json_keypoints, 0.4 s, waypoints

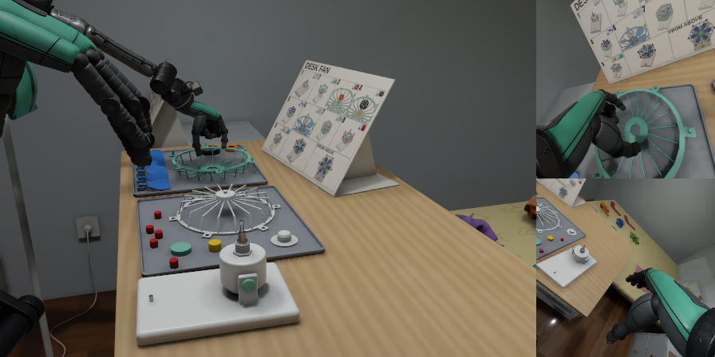R 419 -239 321, 0 0 -100, 91 42 0, 96, tips 15 -12 123, 21 106 124, 4 106 125, -13 107 122, -28 104 102. L 410 629 69, 10 -6 -99, -68 -74 -2, 47, tips 15 -4 124, 15 -89 125, 6 -44 74, -10 -40 66, -22 -39 60. Base. Camera 600 -621 442, -3 94 -34, 100 3 -1
{"right": {"points": [419.4, -239.3, 441.4, 366.7, -263.6, 321.4, 472.2, -215.3, 321.4], "thumb": [15.0, -12.1, 123.1], "index": [21.1, 105.7, 124.2], "middle": [4.0, 106.4, 125.3], "ring": [-12.5, 106.7, 121.6], "little": [-28.1, 104.4, 102.2]}, "left": {"points": [398.7, 637.1, 188.5, 387.7, 604.8, 68.8, 432.7, 653.9, 69.9], "thumb": [15.3, -4.5, 124.0], "index": [15.3, -88.8, 125.0], "middle": [6.0, -43.6, 74.4], "ring": [-10.0, -40.1, 66.3], "little": [-21.5, -38.8, 59.8]}, "base": [0.0, 0.0, 0.000]}

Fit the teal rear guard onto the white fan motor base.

{"right": {"points": [419.6, -239.1, 441.2, 366.8, -263.5, 321.3, 472.3, -215.3, 321.2], "thumb": [14.9, -12.0, 123.1], "index": [21.1, 105.6, 124.3], "ring": [-12.6, 106.7, 121.6]}, "left": {"points": [398.1, 643.5, 165.2, 385.8, 613.4, 45.0, 430.9, 662.4, 46.5], "thumb": [15.2, -5.1, 124.3], "index": [15.3, -88.1, 125.2], "ring": [-10.0, -40.1, 65.7], "little": [-20.8, -38.8, 59.7]}}
